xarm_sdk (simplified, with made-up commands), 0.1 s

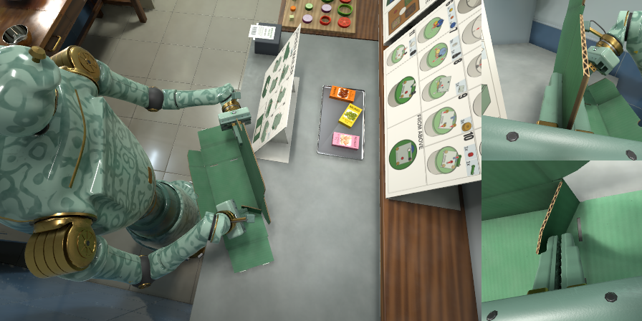R 444 -177 59, 47 27 -84, 20 -96 -20, 3. L 483 48 155, 10 -99 6, -99 -9 4, 2. Base. Camera 438 -349 975, 3 37 -93, 98 -19 -4
right.set_servo_cartesian([444.4, -177.1, 59.1, -166.9, -30.2, 5.2])
right.set_gripper_position(22)
left.set_servo_cartesian([483.3, 48.4, 154.7, 30.6, -85.9, 64.9])
left.set_gripper_position(19)
base.move(0.0, 0.0, 0.0)

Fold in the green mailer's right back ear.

right.set_servo_cartesian([435.7, -194.4, 83.8, -174.9, -31.8, 5.3])
right.set_gripper_position(331)
left.set_servo_cartesian([482.7, 48.9, 146.4, 43.1, -86.2, 52.3])
left.set_gripper_position(0)
base.move(0.1, -0.1, 0.0)
